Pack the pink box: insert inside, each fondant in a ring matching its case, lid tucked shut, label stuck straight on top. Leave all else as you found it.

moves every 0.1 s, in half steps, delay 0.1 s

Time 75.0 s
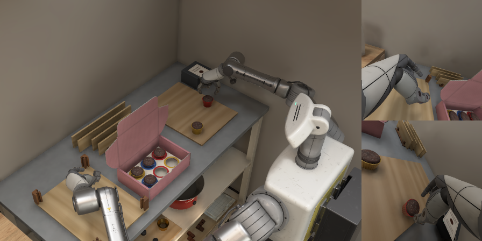C542 R543852690501599517400500505036t513515634i516587636m506547580r489544571e635805627 L426823528533556576592500460034t513484634i516415636m506453580r489456572e482819408

R501498498502500500500
hold
R501502498t499497500i500503500
R501522496t499496500i500504500
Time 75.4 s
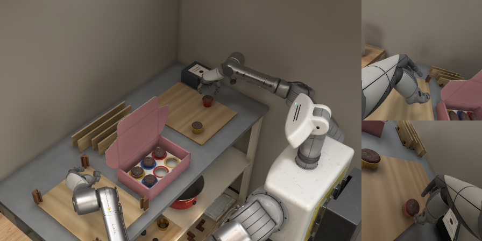C542 R543852690501598517400500505038t512513634i516588636m506547580r489544571e636805627 L426823528533556576592500460034t513484634i516415636m506453580r489456572e482819408

R501542494
R501550496
R500540498
R501524498
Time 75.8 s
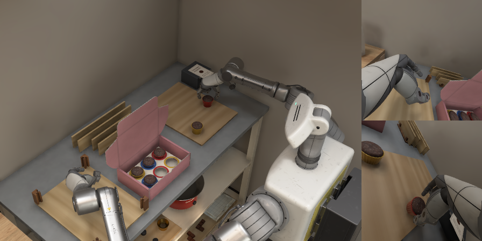C542 R542861689501599517400500505042t512511634i516591636m506547580r489544571e634809626 L426823528533556576592500460034t513484634i516415636m506453580r489456572e482819408

hold
hold
hold
hold
hold
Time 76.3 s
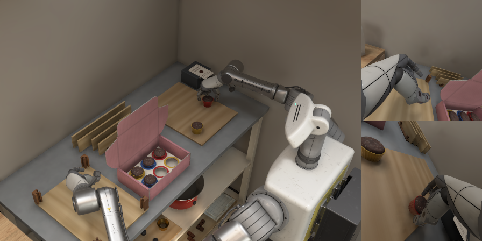C542 R542862689501598517400500505042t512511634i516591636m506547580r489544571e635809625 L426823528533556576592500460034t513484634i516415636m506453580r489456572e482819408

R499498496
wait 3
Rt500502500i500497500
Rt501505500i500494500
Rt501509500i500490500
